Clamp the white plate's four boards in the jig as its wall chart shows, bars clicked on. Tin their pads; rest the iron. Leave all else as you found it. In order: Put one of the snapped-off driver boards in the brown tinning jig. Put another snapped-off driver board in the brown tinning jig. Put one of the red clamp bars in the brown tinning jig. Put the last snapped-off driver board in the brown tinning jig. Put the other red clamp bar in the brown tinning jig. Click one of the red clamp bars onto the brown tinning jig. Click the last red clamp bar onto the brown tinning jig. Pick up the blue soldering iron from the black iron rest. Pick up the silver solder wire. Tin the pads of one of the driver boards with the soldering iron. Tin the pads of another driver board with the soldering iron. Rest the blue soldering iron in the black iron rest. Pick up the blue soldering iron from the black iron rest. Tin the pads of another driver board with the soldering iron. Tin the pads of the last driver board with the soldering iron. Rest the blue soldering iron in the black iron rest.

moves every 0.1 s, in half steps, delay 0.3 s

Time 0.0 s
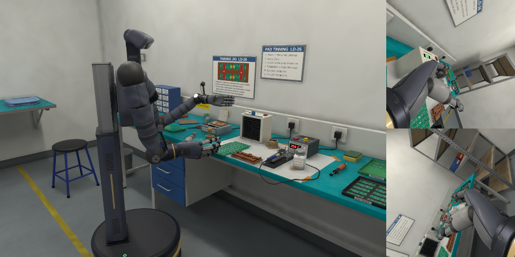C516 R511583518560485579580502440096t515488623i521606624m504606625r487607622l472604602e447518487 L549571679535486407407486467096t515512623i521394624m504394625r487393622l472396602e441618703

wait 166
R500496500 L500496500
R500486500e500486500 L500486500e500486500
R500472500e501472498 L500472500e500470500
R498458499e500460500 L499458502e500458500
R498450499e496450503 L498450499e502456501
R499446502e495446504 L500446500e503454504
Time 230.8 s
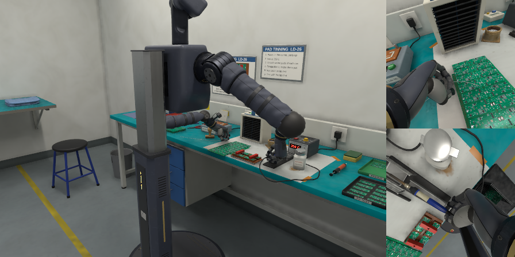C516 R593627571449564558544577453006t516535624i524557626m506555625r490543556l478542551e583560480 L551639665530591470430500429000t517458607i519449608m507455562r490457556l478458551e448595626

hold
hold
hold
hold
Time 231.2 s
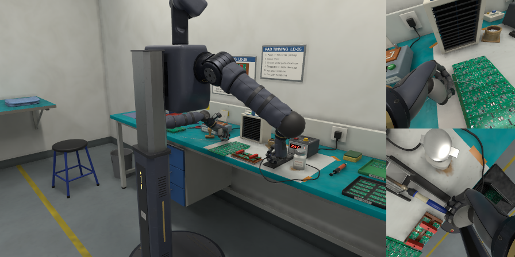C516 R593627571449564558544577453006t515534624i524557626m506555625r490543556l478542551e583560480 L551639665530591470430500429000t517458607i519449608m507455562r490457556l478458551e448595626

hold
hold
hold
hold
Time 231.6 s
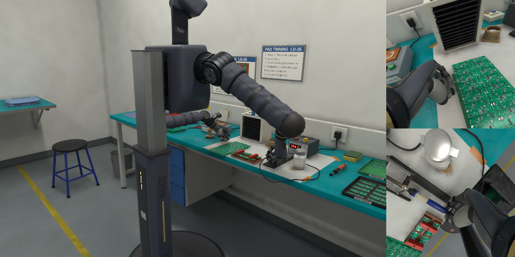C516 R593627571449564558544577453006t515534624i524557626m506555625r490543556l478542551e583560480 L551639665530591470430500429000t517458607i519449608m507455562r490457556l478458551e448595626

hold
hold
hold
hold
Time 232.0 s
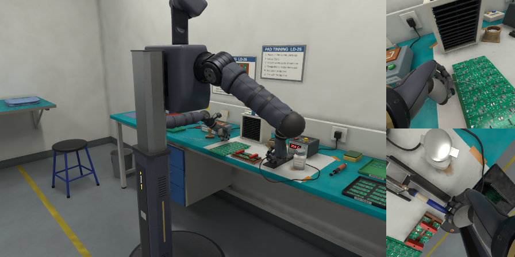C516 R593627571449564558544577453006t515534624i524557626m506555625r490543556l478542551e583560480 L551639665530591470430500429000t517458607i519449608m507455562r490457556l478458551e448595626

hold
hold
hold
hold
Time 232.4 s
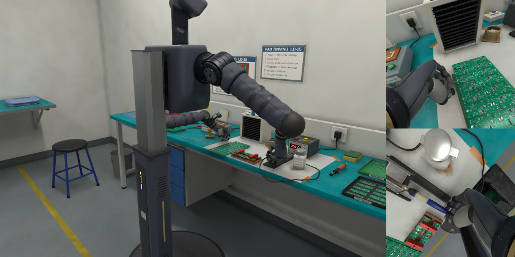C516 R593627571449564558544577453006t515534624i524557626m506555625r490543556l478542551e583560480 L551639665530591470430500429000t517458607i519449608m507455562r490457556l478458551e448595626

hold
R500478500 L508488489496498495500
R498454499 L517474473493496492500
R497436501498500504500 L523470460491496491500
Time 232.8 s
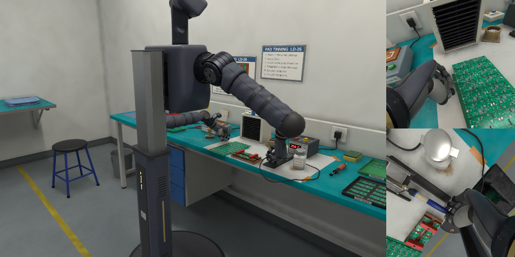C516 R593627571449564558544577453006t515534624i524557626m506555625r490543556l478542551e583560480 L551639665530591470430500429000t517458607i519449608m507455562r490457556l478458551e448595626

R493430505497504510500 L527474453491496491500e503502490
R487430511493508521500t501514495i499491496m500494497 L531486449493498492500e501500498
R481434519490510533500t501516494i498490496m499493496 L534498448495498493500e504500497
R478436525487512538500t501518494i498490496m499492496 L536506444494498495500e511502492
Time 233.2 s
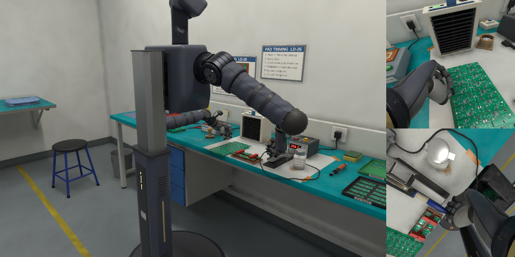C516 R593617571449564558542577452006t515534624i524557626m506555625r490543556l478542551e584558479 L555634659535587467431500427000t517458607i519449608m507455562r490457556l478458551e449596623

R476440524488512541500t502520493m499491496 L534508443496498495500e511502497
R475442521488514541500i498489496m500492496 L534508443497498496500e510500503
R475444523488514541500 L533508445497498496500e512500506
R476448524488512541500 L533508445496500495500e516500508
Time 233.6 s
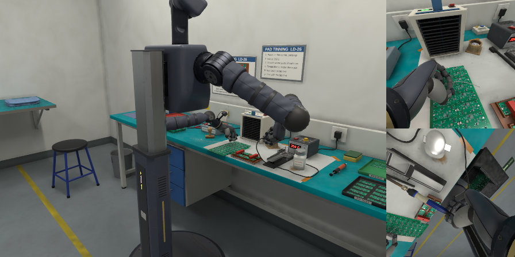C516 R588603575440555558519580443006t515535624i524556625m505555625r490543556l478542551e588556484 L563633647540584463433500426000t517458607i519449608m507455562r490457556l478458551e450596622

R478456525488512541500e518492534 L532508447496500495500e517500507
R480464526486514540500e518486530 L528508456497498496500e517498507
R483472527486514540500e516484529 L523504465497498496500e513498505
R485480528488514541500e516486529 L510502481e507500504
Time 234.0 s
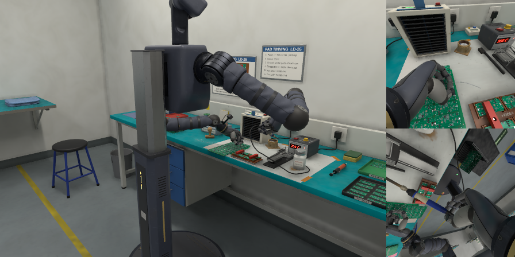C516 R583591580431541560489576435006t515535624i525556626m506555625r490543556l478542551e591558492 L570635635542582462433500426000t517458607i519449608m507455562r490457556l478458551e453596623

R487486529488514541500e510494528 L504500493
R487490529488514541500e505504530
R486490531488514541500e503504529
R487492529488514541500e499510527
